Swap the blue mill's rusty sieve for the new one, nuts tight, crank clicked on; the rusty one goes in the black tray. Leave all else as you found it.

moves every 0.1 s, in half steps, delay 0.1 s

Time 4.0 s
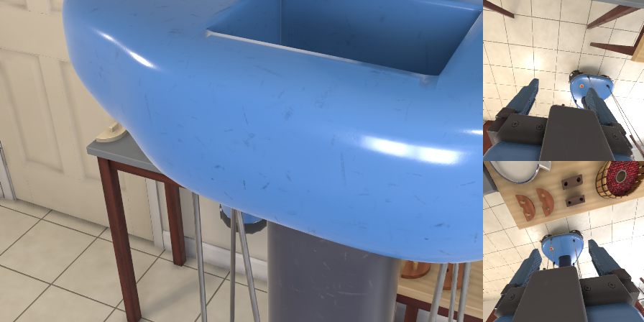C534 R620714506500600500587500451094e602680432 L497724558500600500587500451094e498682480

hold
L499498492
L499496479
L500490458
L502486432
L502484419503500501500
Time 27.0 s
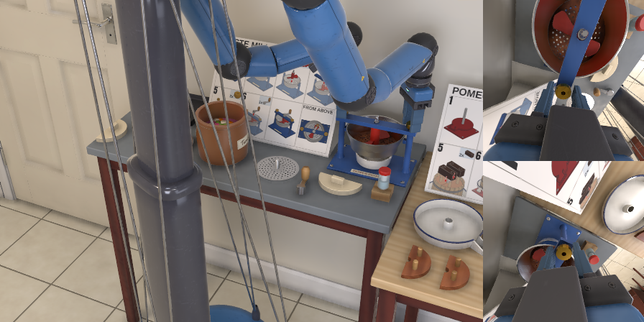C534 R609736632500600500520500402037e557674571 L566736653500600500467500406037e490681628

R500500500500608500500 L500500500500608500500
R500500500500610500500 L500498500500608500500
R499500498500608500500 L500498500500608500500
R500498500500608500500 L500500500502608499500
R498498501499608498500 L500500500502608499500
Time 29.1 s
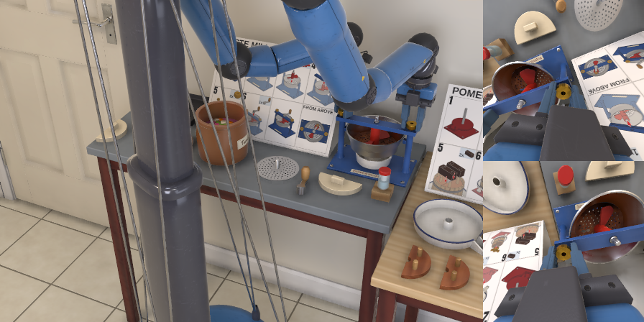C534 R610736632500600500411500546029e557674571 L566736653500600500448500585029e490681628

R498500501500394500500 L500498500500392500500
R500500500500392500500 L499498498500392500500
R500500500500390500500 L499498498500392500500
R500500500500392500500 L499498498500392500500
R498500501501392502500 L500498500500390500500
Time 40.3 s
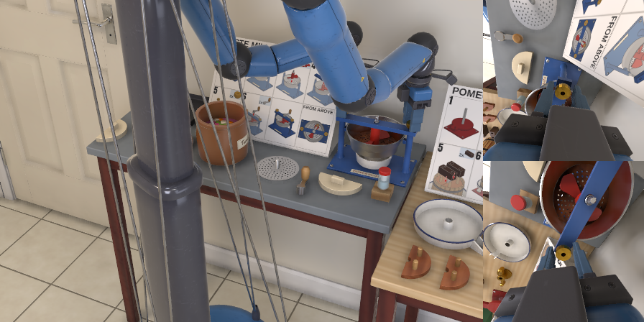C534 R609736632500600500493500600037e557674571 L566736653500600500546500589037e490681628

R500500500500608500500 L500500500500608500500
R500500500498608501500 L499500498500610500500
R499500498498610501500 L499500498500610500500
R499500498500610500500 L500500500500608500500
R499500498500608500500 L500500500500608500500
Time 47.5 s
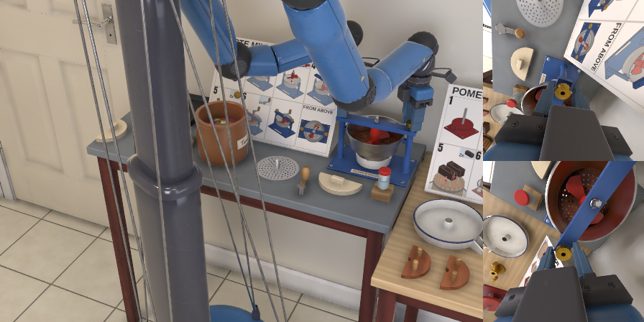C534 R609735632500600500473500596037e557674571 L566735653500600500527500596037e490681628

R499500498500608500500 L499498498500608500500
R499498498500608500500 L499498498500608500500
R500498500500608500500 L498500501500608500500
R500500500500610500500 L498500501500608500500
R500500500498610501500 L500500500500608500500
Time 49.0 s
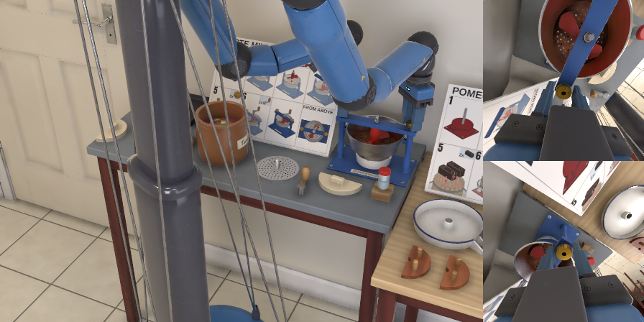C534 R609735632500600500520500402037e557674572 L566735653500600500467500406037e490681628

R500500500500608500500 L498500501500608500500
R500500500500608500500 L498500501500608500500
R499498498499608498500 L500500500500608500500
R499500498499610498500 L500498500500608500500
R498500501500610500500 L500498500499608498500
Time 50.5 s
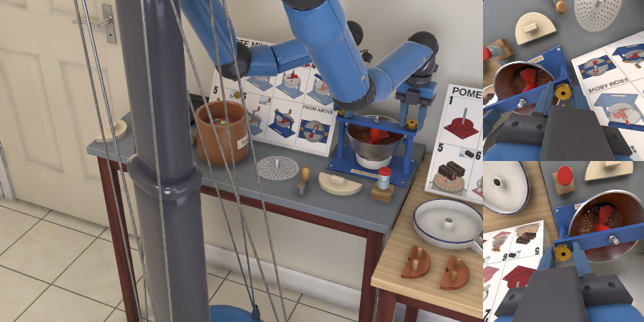C534 R609735632500600500411500546037e557674571 L566735653500600500448500585037e490681628

hold
hold
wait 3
R497500499500452500500 L500498500500454500500
R497500499500406500500 L500498500502406499500
R497500499500392500500 L500498500502392499500
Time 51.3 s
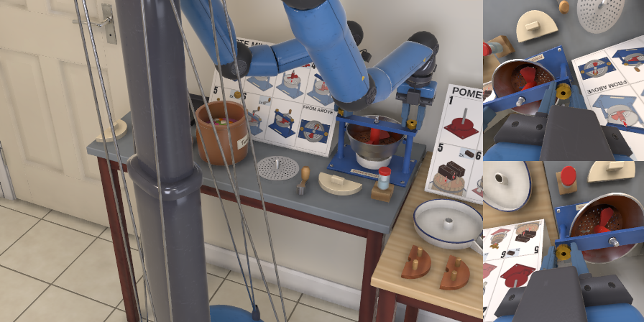C534 R610735632500600500405500532029e557674571 L566735653500600500436500577029e490681628

R497498499501392502500 L500498500500392500500
R500498500501392502500 L500498500500390500500
R500498500501390502500 L500498500500390500500
R500498500501390502500 L500498500500392500500
R500498500501392502500 L500498500500392500500
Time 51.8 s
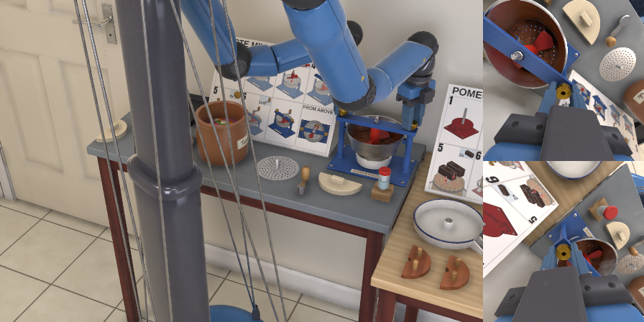C534 R610735632500600500424500435029e557674571 L566735653500600500401500484029e490681628

R500498500500392500500 L500498500500390500500
R500498500500390500500 L500498500500390500500
R500498500500390500500 L500498500500392500500
R500498500500390500500 L500498500500390500500
R500498500500392500500 L500498500500390500500
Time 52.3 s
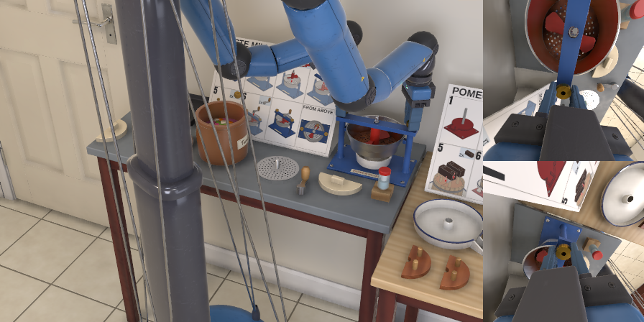C534 R609735632500600500517500402029e557674571 L566735653500600500464500407029e490681628

R500496500500392500500 L500496500500392500500
R500496500500390500500 L500496500500392500500
R500496500500390500500 L500496500500390500500
R500496500500392500500 L500496500500390500500
R499496503500392500500 L501496502500392500500
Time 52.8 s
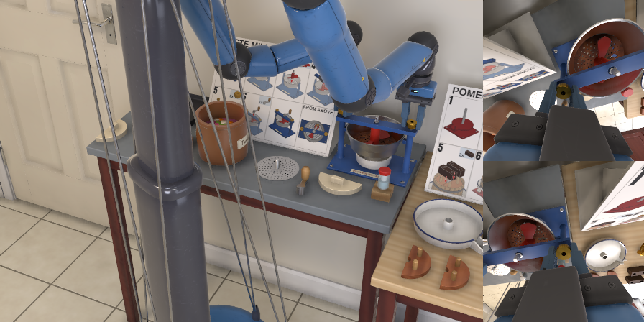C534 R610735632500600500594500466029e557674571 L566735653500600500562500422029e489681628

R499496503500390500500 L501496502500392500500
R498496501500390500500 L500498500500390500500
R498498501500392500500 L500500500500390500500
R500500500498398501500 L500498500500398500500
R500496500500436500500 L500496500500438500500
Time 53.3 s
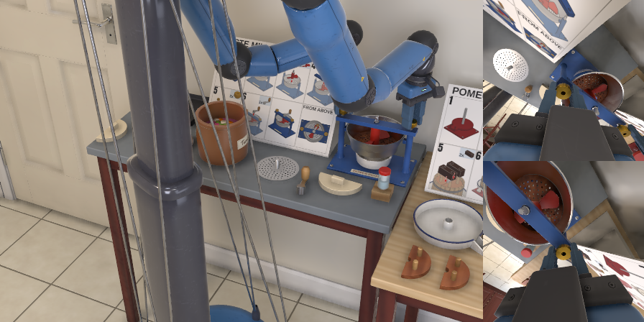C534 R609734632500600500577499563029e557674571 L566735653500600500599500514029e490681628

R500492500 L500494500500480500500
R499496498500498500500 L498494501
R499498498
L499498498500500500500
hold
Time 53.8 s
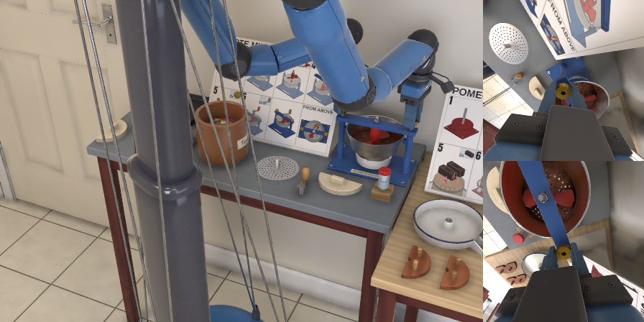C534 R610734632500600500557500582029e557674571 L566734653500600500591500541029e490681628

R500496500 L500498500
R499484498 L498484501
R497470497 L497470499
R489462491500504500500 L488462496500504500500
R477464482500510500500 L478462491500510500500
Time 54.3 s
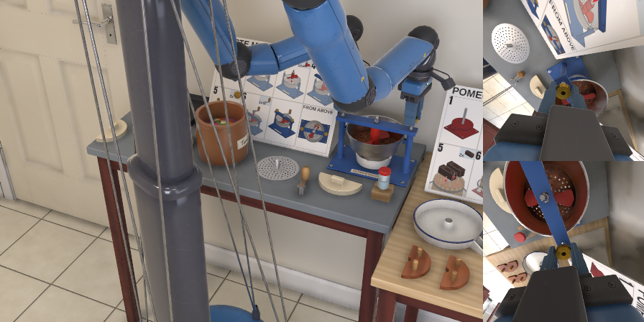C534 R610730632500600500557500582029e557674571 L566731653500600500591500541029e490681628

R460482469500516500500 L461480484500520500500
R445504457498522501500 L446500478500526500500
R437518452498528501500 L436514473500532500500
R435528451500530500500 L431522473500534500500
R431540445500532500500 L431530473501536502500
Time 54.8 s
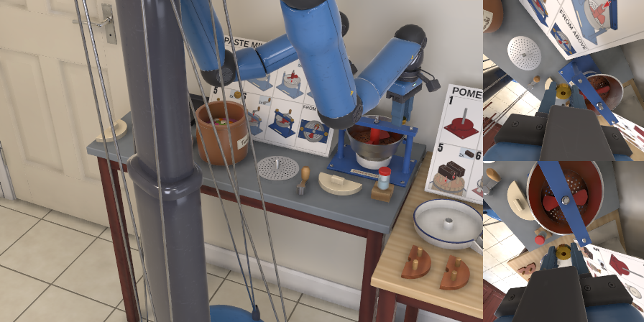C534 R598728623501600500570500571029e547681562 L554727648501600500598499522029e479685624

R427550442501536502500 L431536473501538502500
R427558442501538502500 L431538471500538500500
R430562444500538500500 L433536472500536500500
R433566447500536500500 L431536473498536501500
R435572451500536500500 L431538473498536501500
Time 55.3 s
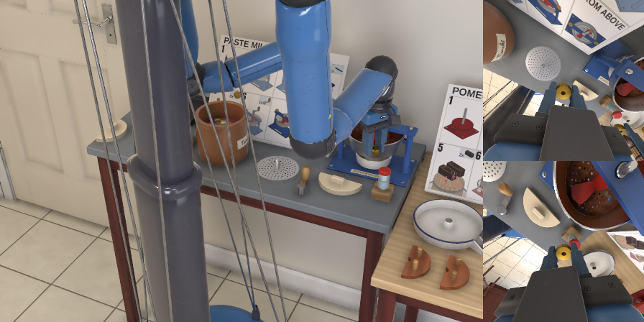C534 R578742608500600500590500543029e531688543 L535737641500600500599500487029e459688618

R443578456500534500500 L431538473500536500500
R453582461500528500500 L433536472500538500500
R470584474501518502500 L434536474500538500500
R483578489501510502500 L431538473500536500500
R495556498500504500500 L431538473500536500500
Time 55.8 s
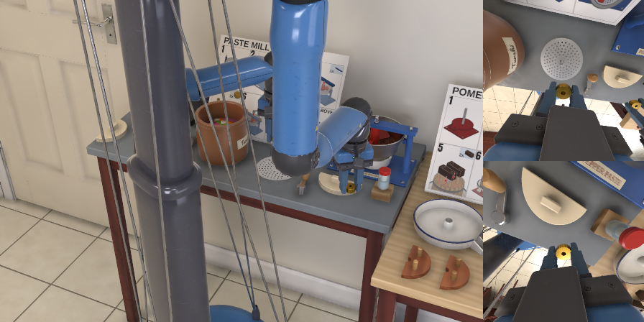C534 R564764597500600500599500517029e523688531 L516747633500600500588500453029e439687612

R500530500 L434538474500536500500
R500512500 L442548478500532500500
L451562481500526500500
L468570486500518500500
L483572493500510500500
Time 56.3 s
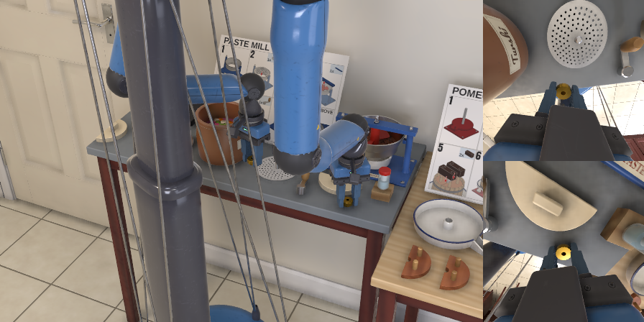C534 R564773596500600500599500515029e524688532 L501759627500600500571500429029e424682610

L495554498
R500500500500500500515 L500530500500500500515
R500500500 L500512500
hold
hold
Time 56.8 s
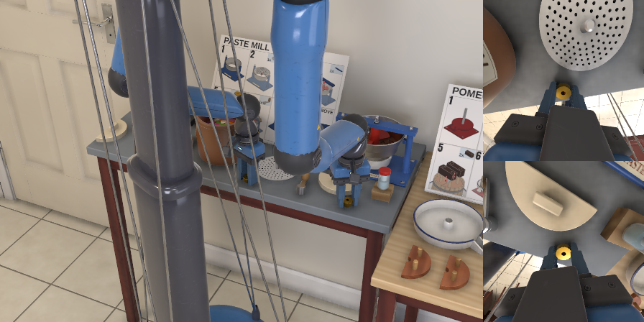C534 R564773596500600500599500515029e524688532 L497773626500600500566500425029e425683611

hold
hold
hold
hold
R500486500500502500500 L500488500500502500500
R500470500500504500500 L500470500500504500500
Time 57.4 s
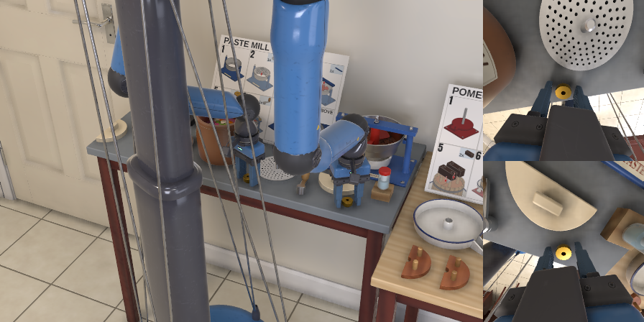C534 R564773596500600500599500515044e524688532 L497773626500600500566500425044e425683611

R502444506500506500500 L504446501500508500500
R506424513500510500488 L510428505500512500486
R514416529500516500500 L528420514500520500500
R524418545498522501500 L546422522500524500500
R530420557498524501500 L560428528500528500500
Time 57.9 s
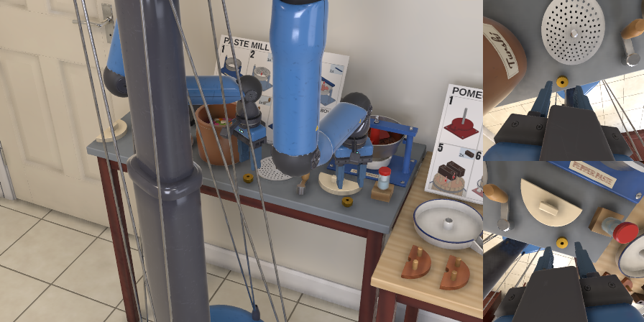C534 R565757599500600500600500506041e524688532 L500758627500600500557500418037e424682610

R534426562500524500500 L569436534501530502500
R535430566500526500500 L571438535501530502500
R536436568500526500500 L570438533500528500500
R538442574500526500500 L565442531500526500500
R539450578500526500500 L558450527500524500500
